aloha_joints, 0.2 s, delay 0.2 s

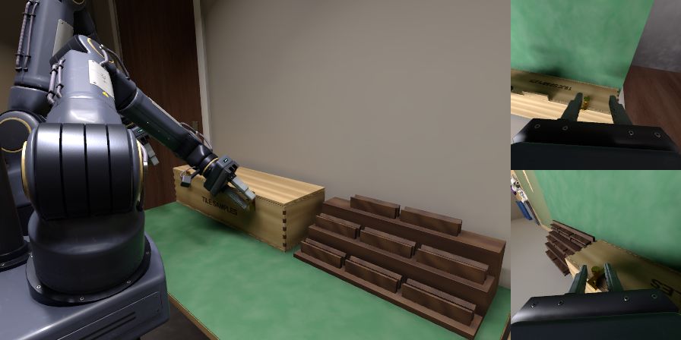R joints -73 84 -49 86 -12 56 43, 472 -21 125, 34 -70 -63, 0 67 -74, 32. L joints -35 23 -78 123 -133 -38 106, 383 348 192, 34 -16 -93, 0 99 -17, 50. Torso joints 572. Base. Camera -38 -610 412, 66 71 -25, 73 -68 -3
[-0.608, 0.406, -1.353, 2.139, -2.318, -0.655, 1.858, 0.45, -1.277, 1.470, -0.853, 1.501, -0.208, 0.970, 0.752, 0.29, 0.572, 0.000, 0.000, 0.000]

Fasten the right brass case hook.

[-0.608, 0.406, -1.353, 2.139, -2.318, -0.655, 1.858, 0.45, -1.276, 1.469, -0.854, 1.506, -0.209, 0.966, 0.752, 0.29, 0.572, 0.000, 0.000, 0.000]
